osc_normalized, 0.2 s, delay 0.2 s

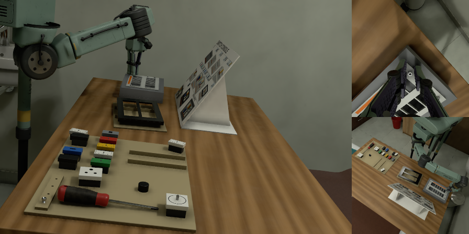R 324 616 68, 1 0 -100, 47 88 0, 15. Base. Camera 939 -1144 454, -21 93 -29, 95 26 14

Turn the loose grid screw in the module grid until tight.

[0.004, -0.021, 0.001, 0.001, 0.000, 0.641, 0.76, 0.000, 0.000, 0.000]
